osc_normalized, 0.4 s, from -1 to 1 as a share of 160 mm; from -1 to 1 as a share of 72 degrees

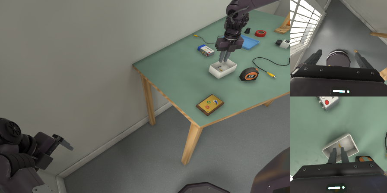R 197 -733 72, 0 0 -100, -90 -43 0, 13. L 612 46 146, 0 0 -100, 0 -100 0, 110. Base. Camera 255 11 595, 35 -54 -77, -90 -42 -12

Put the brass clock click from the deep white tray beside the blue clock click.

[-0.018, -0.001, -0.117, 0.003, 0.002, 0.121, 0.70, 0.000, 0.000, 0.000, 0.000, 0.000, 0.000, -1.00, 0.000, 0.000, 0.000]
